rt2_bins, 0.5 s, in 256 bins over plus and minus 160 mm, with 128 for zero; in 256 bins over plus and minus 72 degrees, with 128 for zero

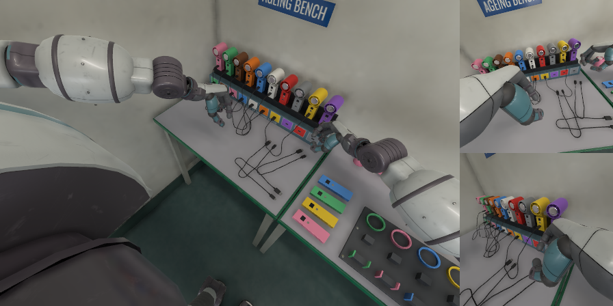R 681 32 134, -10 63 -77, 98 21 5, 11, tips 24 36 133, 26 80 135, 9 54 93. L 524 331 225, 3 -35 -94, -100 -3 -2, 12, tips 21 -35 153, 23 -81 155, 9 -54 92. Base. Camera 107 38 743, 48 31 -82, 54 -84 0

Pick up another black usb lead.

0 77 186 118 85 110 175 231 128 128 128 128 128 128 128 128 128 128 128 128 128 128 128 230 128 128 128 128 128 128 128 128 128 128 128 128
